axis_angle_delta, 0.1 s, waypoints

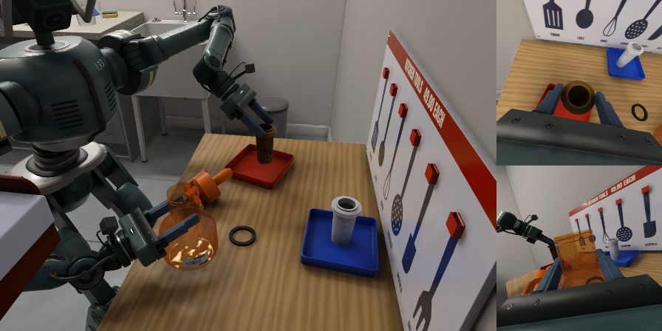R 486 -101 125, 45 86 23, 89 -46 -1, 62. L 486 248 158, 74 12 -66, 16 -99 0, 61. Base. Camera 880 -526 604, -42 72 -55, 87 49 -1

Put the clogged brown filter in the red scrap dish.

right position: 0.0 -0.1 -0.1; rotation: 0.95 0.26 0.15 0.2; gripper: 3.5
left position: 0.0 0.1 -0.6; rotation: 0.89 -0.28 0.35 0.5; gripper: 5.1
base: 0.0 0.0 0.0
